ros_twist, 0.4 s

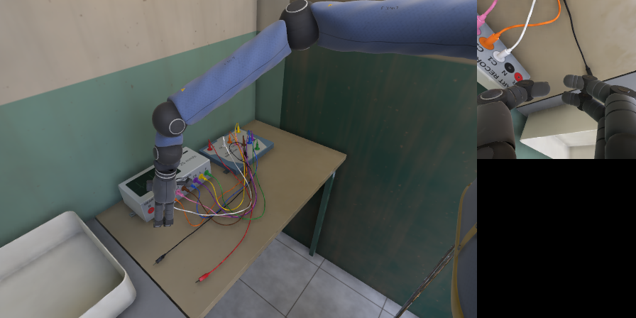R 872 139 110, 20 18 -96, -80 59 -6, 19, tips 0 -22 159, 15 20 160, -15 20 160. Base. Camera 309 452 778, 48 -64 -60, -81 -59 -2

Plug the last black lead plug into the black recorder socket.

twist: {linear: {x: -0.087, y: 0.120, z: -0.036}, angular: {x: -0.03, y: -0.28, z: 1.03}}
gripper: {position: 0.019}
thumb: {thumb_x: 0.000, thumb_y: 0.000, thumb_z: 0.000}
index: {index_x: 0.000, index_y: 0.000, index_z: 0.000}
middle: {middle_x: 0.000, middle_y: 0.000, middle_z: 0.000}
cmd_vel: {linear: {x: 0.000, y: 0.000}, angular: {z: 0.000}}
